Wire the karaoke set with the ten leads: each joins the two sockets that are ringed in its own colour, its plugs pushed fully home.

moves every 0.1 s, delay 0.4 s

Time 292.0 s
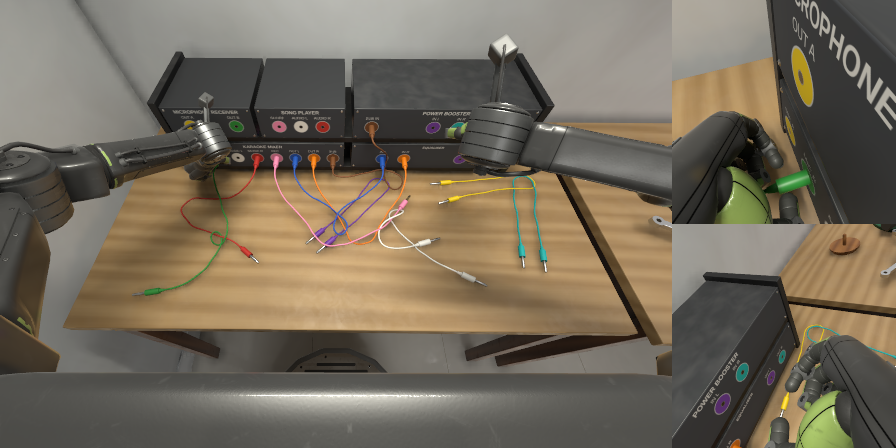C559 R561593358475566571597517517014t517527606i517568608m506544574r490540566l478539559e616559288 L419645386515586550599483500014t517473606i517432608m506457575r490460566l478461559e404569301 E500558

hold
Lt500495500i500505500
hold
Li501505500
Li501506500
Li501506500
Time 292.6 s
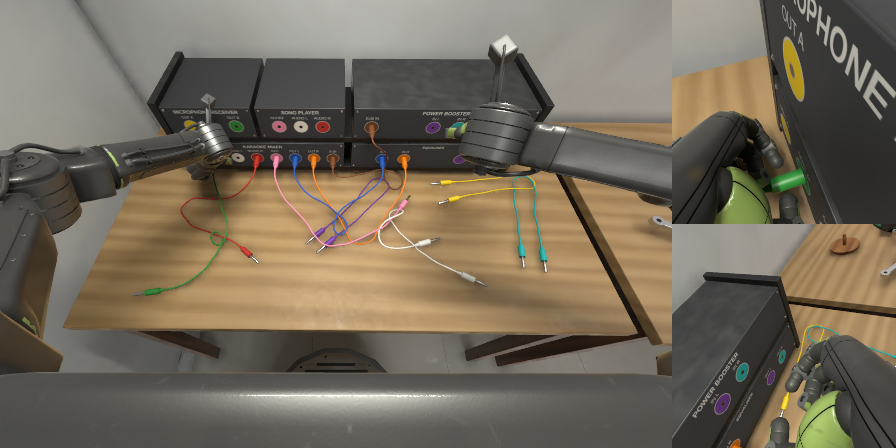C559 R561593358475566571597517517014t517527606i517568608m506544574r490540566l478539559e616559288 L419647388515586550599483500014t517473606i517432608m506457575r490460566l478461559e406570302 E500558

Lt500499500i500506500
Lt500497500i500506500
Lt500496500i500501499
Lt501499499i501503498
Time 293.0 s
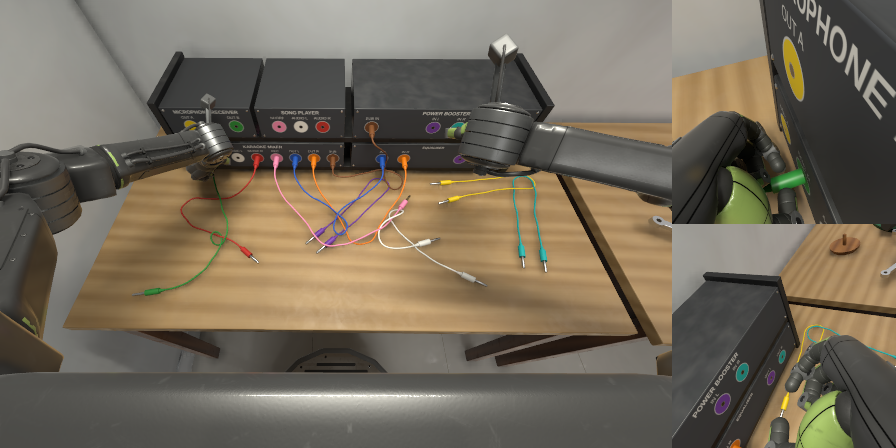C559 R561593358475566571597517517014t517527606i517568608m506544574r490540566l478539559e616559288 L419647388515586550599483500006t517469606i518438608m506457574r490460566l478461559e406570302 E500558

Lt501496498i501505497m500500498r500500498l501500499
Li501506497m500500497r500500497l501500497
Lm500500497
Lm500500497r500500497
Lm500500497r500500497l500500498
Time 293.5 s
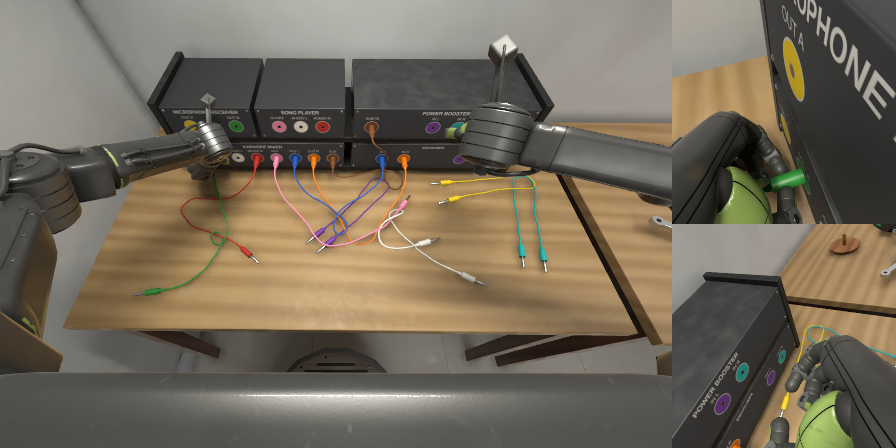C559 R561593358475566571597517517014t517527606i517568608m506544574r490540566l478539559e616559288 L419647388515586550599483500003t517467607i518442609m506457574r490460566l478461559e406570302 E500558

Lm500500497l500500498
Lt501494497i502508496m500500497r500499498l500499498
Lt502484490i504517489
Lt504474482i506525480m500499498r500499499l500499499
L501498500t505470477i507528475m500499497r500499498l500499498
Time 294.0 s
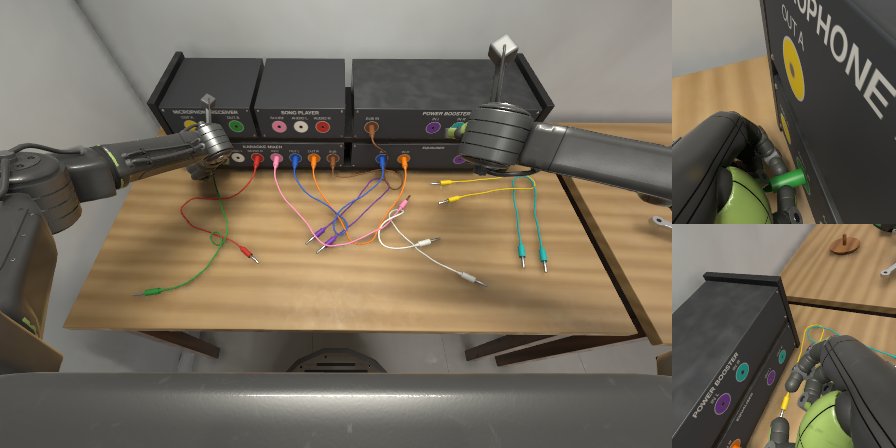C559 R561593358475566571597517517014t517527606i517568608m506544574r490540566l478539559e616559288 L419647387515586550599483500002t518467606i518443608m506457570r490460562l479461556e406570302 E500558

L501498500t505469477
L501498503m500500497r500499498l500499498
L501498505i508529474m500499498r499499498
L501498508t505471477l500499499
L501498510501500500500
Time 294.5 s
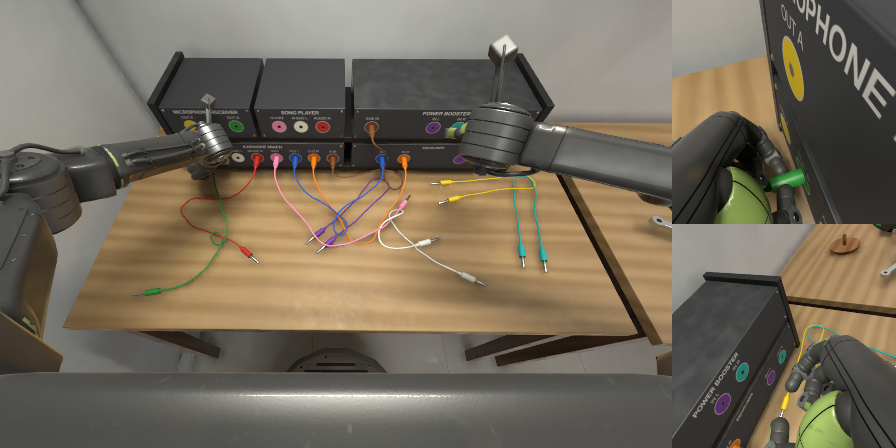C559 R561593358475566571597517517014t517527606i517568608m506544574r490540566l478539559e616559288 L420647388514586549599483500001t518466606i519444608m506456566r490459559l478460554e406570302 E500558

L500497511t506473479r500499499
L500497511
hold
hold
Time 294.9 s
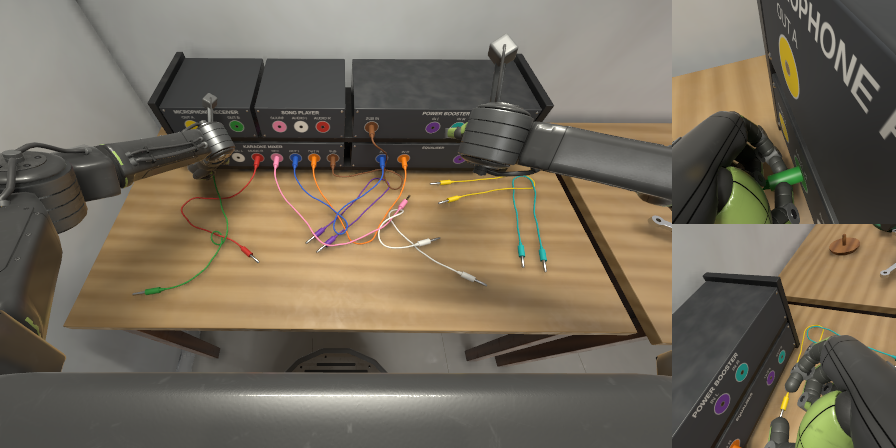C558 R561593359475566571597517517014t517527606i517568608m506544574r490540566l478539559e616559289 L420647389514586549599483500000t516463605i518442608m506455563r490458557l478458552e407570303 E500558

hold
L500497504t507476483i507528478e501496502
L500498499501500500500t505488495i503516490m500501504r500502504l500501501e498495501
L500498498500500500500t503504502i500498499m500501508r500503508l501501504
